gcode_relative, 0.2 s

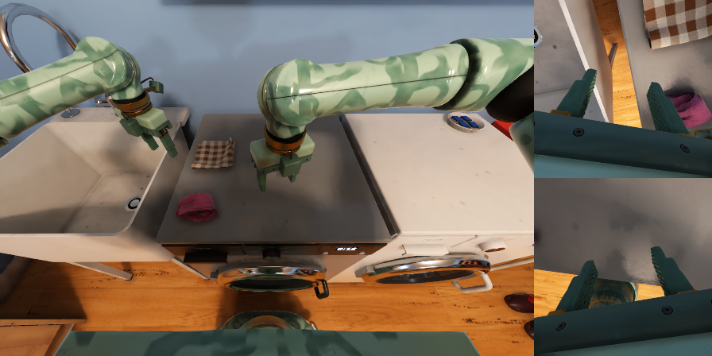R 423 -24 967, 5 4 -100, 37 -93 -1, 65. L 544 293 956, 0 -1 -100, -42 -91 1, 62. Base. Head 0 52. Camera 170 0 1297, 62 0 -78, 0 -100 0

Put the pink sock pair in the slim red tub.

T1 G91 G1 X-1.1 Y22.6 Z-4.4 A0.2 B0.4 C-1.9 S67.8
T2 G91 G1 X5.9 Y-5.7 Z-0.5 A0.0 B-0.3 C-7.3 S61.5
